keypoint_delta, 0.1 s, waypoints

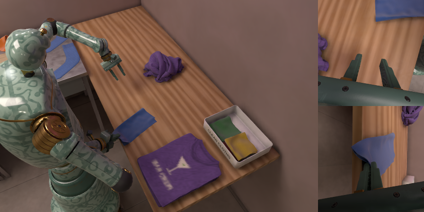R -263 1156 763, 51 52 68, 32 -85 41, 3. L -264 1032 1106, 43 85 -29, -81 23 -55, 40. Base. Camera 1984, -3 77 64, 100 3 0

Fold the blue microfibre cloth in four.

R527451528475537474477550475 L501500500498500500498501499 B500500500
